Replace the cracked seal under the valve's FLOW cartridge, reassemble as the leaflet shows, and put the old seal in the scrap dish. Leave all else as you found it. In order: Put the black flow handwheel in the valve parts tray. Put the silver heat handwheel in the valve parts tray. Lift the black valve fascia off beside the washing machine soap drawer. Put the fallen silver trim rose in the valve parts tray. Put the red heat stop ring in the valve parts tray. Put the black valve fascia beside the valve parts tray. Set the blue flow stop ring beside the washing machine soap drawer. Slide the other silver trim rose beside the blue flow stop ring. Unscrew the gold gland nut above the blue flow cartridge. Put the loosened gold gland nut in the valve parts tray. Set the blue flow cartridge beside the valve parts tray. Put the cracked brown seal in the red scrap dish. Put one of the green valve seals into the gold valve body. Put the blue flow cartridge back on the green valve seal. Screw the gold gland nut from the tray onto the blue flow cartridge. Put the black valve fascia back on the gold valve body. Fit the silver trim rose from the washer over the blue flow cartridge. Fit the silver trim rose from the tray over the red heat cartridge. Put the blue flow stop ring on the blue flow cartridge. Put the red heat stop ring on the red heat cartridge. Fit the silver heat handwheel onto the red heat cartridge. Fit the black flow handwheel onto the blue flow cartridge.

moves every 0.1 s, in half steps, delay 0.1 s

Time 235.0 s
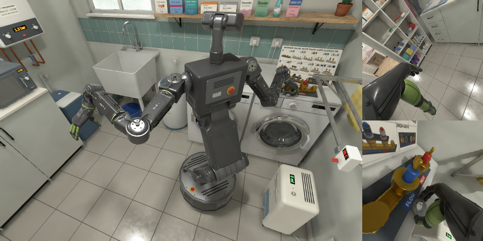C544 R703709537503600499596497473046t515515624i524576625m506576625r490540562l479539557e635682482 L372656401500600500579500561096t515512623i521394624m504394625r487393622l472396602e450628370

Ri500497500r500501498l500501498
R500504502
hold
R500502502
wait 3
R500500502
R498496502
R481496508
R462498515
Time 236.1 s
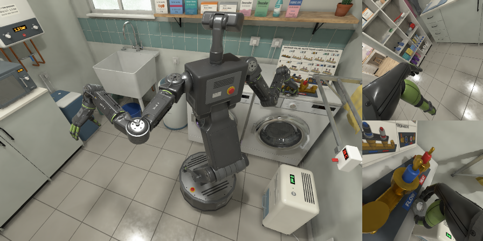C544 R703709537503600499596497473045t515515624i524576625m506576625r490541560l479540554e635682482 L372656401500600500579500561096t515512623i521394624m504394625r487393622l472396602e450628370

R449498522
R445498523
R445498521
R445500521
R445500521
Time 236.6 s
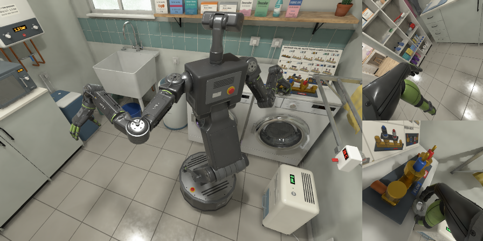C544 R690709542503600499596497472044t515516624i524576625m506575625r490541560l479540554e631685483 L372656401500600500579500561096t515512623i521394624m504394625r487393622l472396602e450628370

R445500523t501505500i499496500m500497500r499501499l500501499e485508506
R443500523e487508508
R445500523
R448502528t500505499i500496499m500496499
R455502535
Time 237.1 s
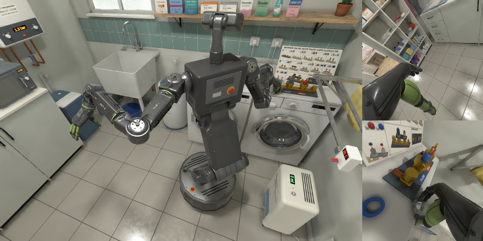C544 R674709547504600499596496472042t516518624i523574626m506575625r490542559l478541553e626688486 L372656401500600500579500561096t515512623i521394624m504394625r487393622l472396602e450628370

R466502542m500495499
R480502550
R488502547
R493502539t499506499i500500501
R497502524
